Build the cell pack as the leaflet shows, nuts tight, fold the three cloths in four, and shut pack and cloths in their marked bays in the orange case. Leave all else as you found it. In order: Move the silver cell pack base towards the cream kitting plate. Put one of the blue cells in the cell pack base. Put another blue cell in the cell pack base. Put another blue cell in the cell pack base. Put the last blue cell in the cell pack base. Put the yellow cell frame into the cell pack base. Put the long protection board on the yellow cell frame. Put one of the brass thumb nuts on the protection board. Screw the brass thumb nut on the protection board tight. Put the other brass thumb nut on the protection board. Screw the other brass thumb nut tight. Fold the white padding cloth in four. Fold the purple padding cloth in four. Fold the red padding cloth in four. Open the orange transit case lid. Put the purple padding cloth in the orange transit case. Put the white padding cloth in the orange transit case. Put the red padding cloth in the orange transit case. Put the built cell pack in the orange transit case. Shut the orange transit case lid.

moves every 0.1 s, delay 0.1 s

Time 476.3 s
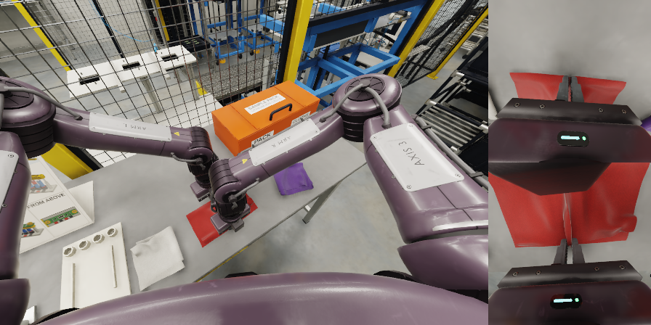C553 R492657301496600505580500560009e556550316 L476656325503600496580500560004e420542300 E494553

hold
hold
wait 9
R501502499499500499504
hold
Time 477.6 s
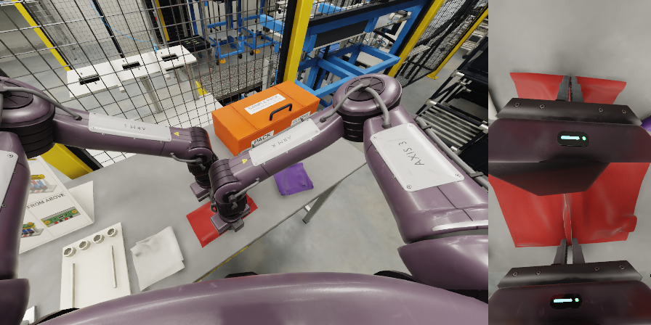C553 R492657301496600505580500560009e556550316 L476656325503600496580500560004e420542300 E494553

R501501499500500500510
hold
R501501500500500500505
hold
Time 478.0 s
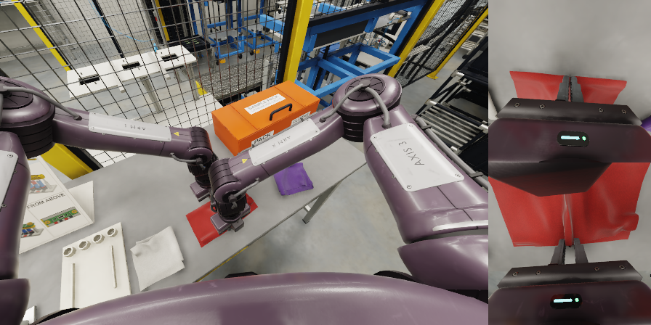C553 R492656301497600504580500560019e556550316 L476656325503600496580500560004e420542300 E494553

R501501499
R501501499500500500494
hold
hold
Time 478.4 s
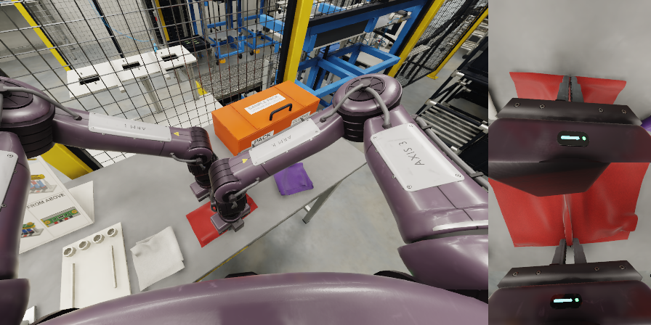C553 R493656301496600504580500560013e556550316 L476656325503600496580500560004e420542300 E494553

R501501499500500499503
R501500499
R501499499500500500500
R501498499
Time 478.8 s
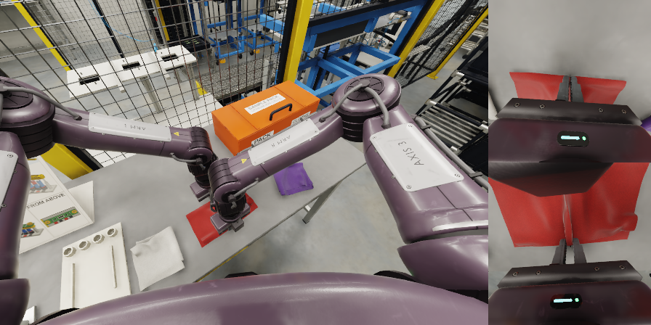C553 R493656301497600504580500560016e556550316 L476656325503600496580500560004e420542300 E494553

hold
R501498499
R501498498501500501500
R502499497
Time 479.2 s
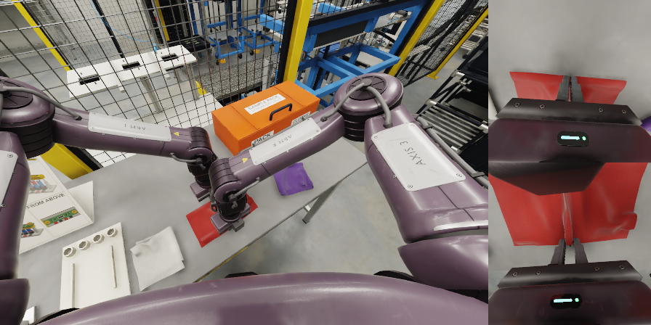C553 R493656301496600505580500560016e556550316 L476656325503600496580500560004e420542300 E494553

R502500497501500501500
R502500498502500501500
R502499498
R502499497501500501500
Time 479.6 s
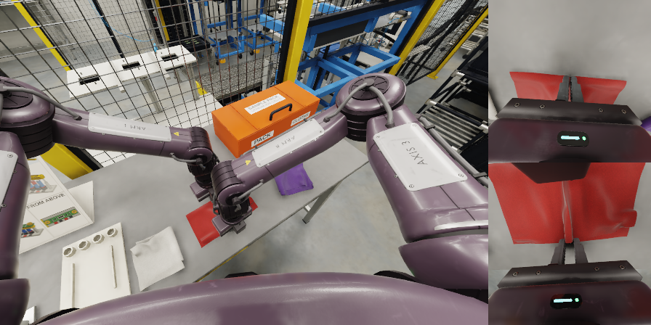C553 R494656300495600506580500560016e557550316 L476656325503600496580500560004e420542300 E494553

R501500498502500501500
R501501498
hold
R501501498
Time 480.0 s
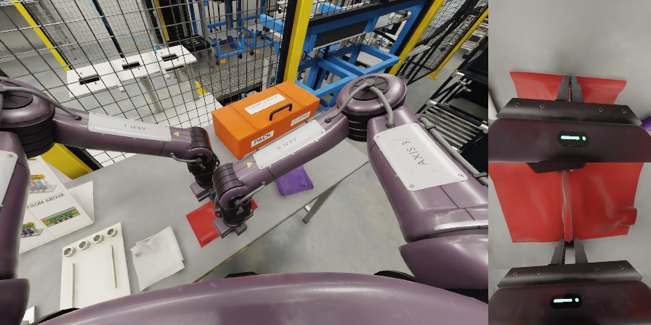C553 R494656299494600508580500560016e557550316 L476656325503600496580500560004e420542300 E494553

hold
R500501499
R500501500
R500502500
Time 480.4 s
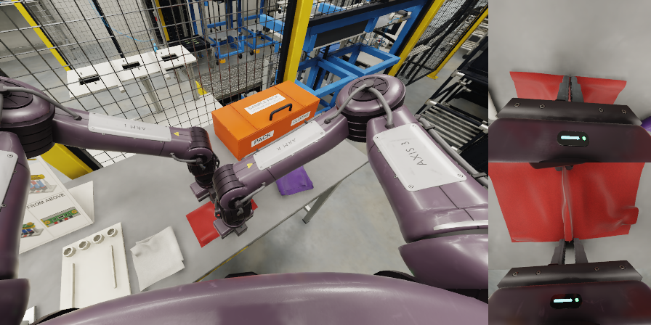C553 R494656299494600508580500560016e557550316 L476656325503600496580500560004e420542300 E494553

hold
hold
R500501499500500500492
R500501499500500500492
R501501499500500500492
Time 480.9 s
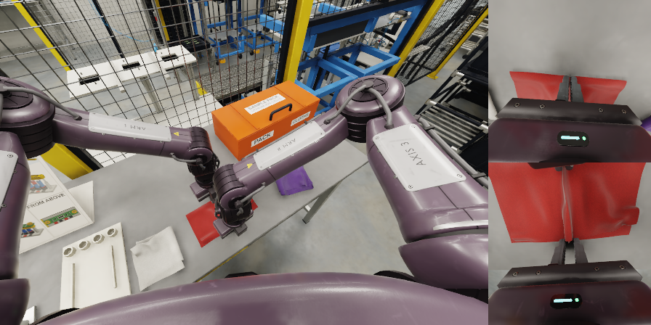C553 R494657299494599508580500560016e557550316 L476656325503600496580500560004e420542300 E494553

R501501499500500500493
hold
hold
hold
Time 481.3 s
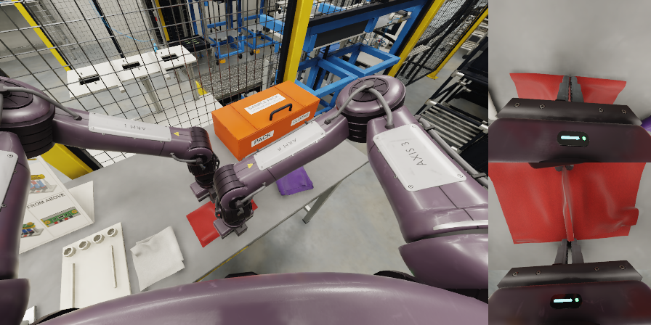C553 R494657299494599508580500560005e558551316 L476656325503600496580500560004e420542300 E494553

R501501499500500500495
hold
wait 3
R501499499 L500501499
R501498499 L501499499
